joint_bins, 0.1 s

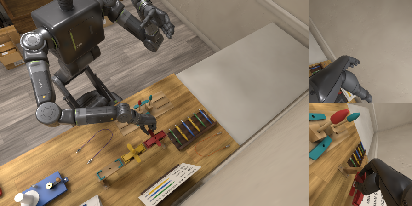R joints 72 33 -82 83 60 -39 -27, 616 -96 140, 52 -15 -84, 30 95 1, 7, tips 16 30 124, 16 60 125, 7 45 63, -10 42 56, -22 41 51. L joints 62 15 -10 134 30 -96 114, 443 100 589, 51 -86 1, -86 -51 4, 96, tips 15 12 123, 21 -106 124, 4 -106 125, -13 -107 122, -28 -104 102. Torso joints 366. Base. Camera 801 -465 1142, -24 45 -86, 78 61 10

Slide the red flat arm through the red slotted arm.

128 128 128 128 128 128 127 0 128 128 128 128 128 128 128 128 128 128 128 128 128 128 128 128 128 128 128 128 128 128 255 128 128 128 128 128 128 128 128 128 128 128 128 128 128 128 128 128 128 128
